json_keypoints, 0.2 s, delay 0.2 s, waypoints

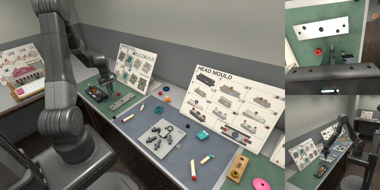R 420 275 95, 1 -1 -100, -100 2 -1, 11. Base. Camera 35 -532 687, 50 62 -60, 72 -69 -11
{"arm": {"points": [418.7, 276.6, 215.2, 434.9, 275.0, 95.4, 404.2, 275.7, 95.1]}, "base": [0.0, 0.0, 0.000]}

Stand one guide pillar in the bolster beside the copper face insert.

{"arm": {"points": [415.5, 342.0, 214.5, 425.5, 341.2, 94.5, 405.5, 341.2, 94.5]}, "base": [-0.1, 0.3, 0.000]}
